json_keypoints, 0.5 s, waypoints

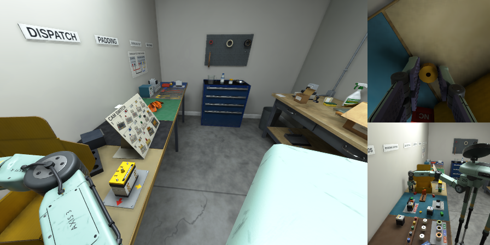R 812 258 23, 0 1 -100, 11 -99 0, 24. Base. Camera 215 -68 524, 57 -65 -50, -75 -66 0
{"arm": {"points": [812.0, 257.7, 143.3, 810.0, 280.1, 23.4, 814.8, 236.5, 23.2]}, "base": [0.0, 0.0, 0.000]}

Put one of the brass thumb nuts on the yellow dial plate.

{"arm": {"points": [807.5, 253.9, 207.9, 805.4, 273.7, 87.9, 811.2, 234.0, 87.9]}, "base": [-0.1, 0.0, 0.000]}
